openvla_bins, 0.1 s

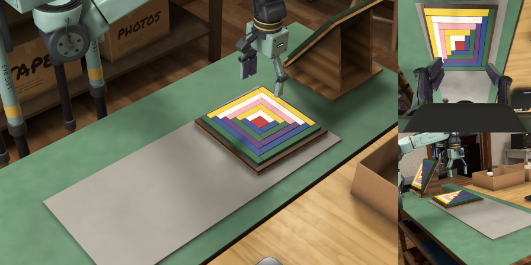R 150 -120 1346, 1 76 65, 62 51 -60, 90. Base. Camera 1769, 0 -75 -66

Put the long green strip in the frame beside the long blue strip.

125 124 127 128 128 128 191 128 128 128
